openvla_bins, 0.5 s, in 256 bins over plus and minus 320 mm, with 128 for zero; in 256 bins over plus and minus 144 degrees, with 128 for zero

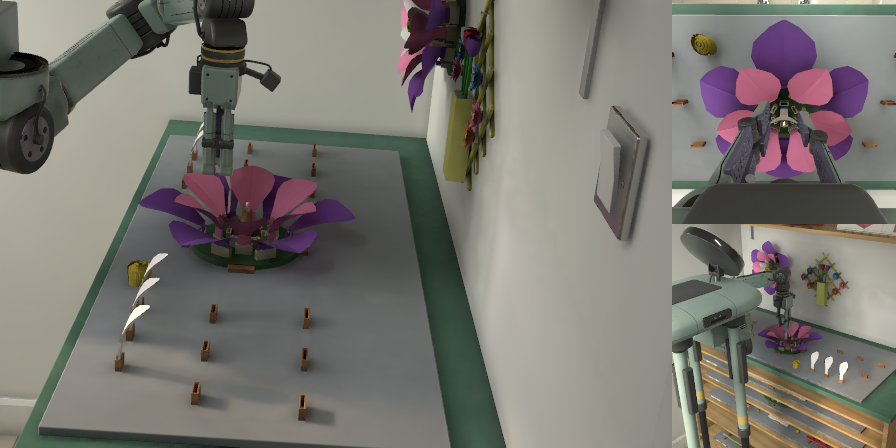R -176 -99 1601, -8 92 39, 0 -39 92, 35. Base. Camera 695, 8 -92 -39

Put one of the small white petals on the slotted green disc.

128 132 129 128 129 127 74 128 128 128
